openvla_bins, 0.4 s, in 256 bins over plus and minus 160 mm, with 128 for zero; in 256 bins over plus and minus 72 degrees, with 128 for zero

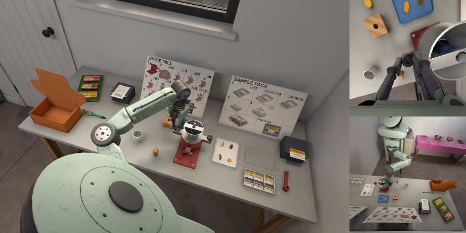R 9 49 1109, -6 66 75, 80 48 -36, 27. Base. Camera 1004, 7 -67 -74

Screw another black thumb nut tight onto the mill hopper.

128 128 128 128 128 129 90 128 128 128
